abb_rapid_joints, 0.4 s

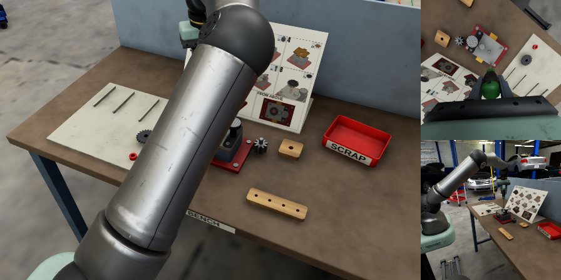R joints 19 50 59 73 -42 79 -1, 636 128 248, 0 0 -100, -62 79 0, 33. Torso joints 588. Camera -47 -217 741, 64 31 -70, 43 -90 -1
MoveAbsJ [19.4,49.7,59.3,73.1,-41.9,79.4,-0.8], vmax, fine, tool0;
g_MoveTo 32.7;
Set_torso [588.4];

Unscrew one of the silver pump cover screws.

MoveAbsJ [17.8,47.5,54.9,73.1,-38.1,77.9,22.4], vmax, fine, tool0;
g_MoveTo 0.0;
Set_torso [586.4];
